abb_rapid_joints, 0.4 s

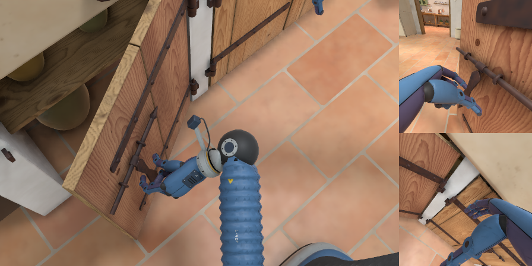R joints 43 55 -36 117 40 -77 43, 708 -348 694, 0 0 -100, 100 0 0, 116, tips 15 -27 139, 23 111 142, 6 111 142, -11 111 137. L joints 20 2 -39 91 -50 -106 152, 670 93 441, 70 25 -67, 34 -94 0, 27, tips 16 -12 145, 16 -71 141, 6 -37 75, -9 -32 65. Torso joints 221. Camera 393 182 1427, 26 -22 -94, -65 -76 0
T_ROB_R: MoveAbsJ [43.3,54.9,-36.3,116.5,39.7,-77.5,43.3], vmax, fine, tool0;
T_ROB_R: g_MoveTo 116.2;
T_ROB_R: Set_thumb [15.0,-27.0,138.7];
T_ROB_R: Set_index [23.0,110.7,142.2];
T_ROB_R: Set_middle [6.1,111.0,142.1];
T_ROB_R: Set_ring [-10.5,111.5,137.5];
T_ROB_L: MoveAbsJ [20.1,2.0,-38.7,90.9,-50.3,-106.2,152.4], vmax, fine, tool0;
T_ROB_L: g_MoveTo 26.9;
T_ROB_L: Set_thumb [16.2,-12.2,144.8];
T_ROB_L: Set_index [15.7,-71.0,141.2];
T_ROB_L: Set_middle [6.5,-37.1,75.5];
T_ROB_L: Set_ring [-8.9,-32.3,64.7];
Set_torso [220.6];

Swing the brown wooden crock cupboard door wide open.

T_ROB_L: MoveAbsJ [19.3,1.9,-39.0,92.1,-51.0,-106.9,152.1], vmax, fine, tool0;
T_ROB_L: g_MoveTo 39.3;
T_ROB_L: Set_thumb [14.5,-2.6,143.1];
T_ROB_L: Set_index [15.0,-79.6,141.8];
T_ROB_L: Set_middle [6.5,-35.0,80.1];
T_ROB_L: Set_ring [-8.9,-32.0,69.6];
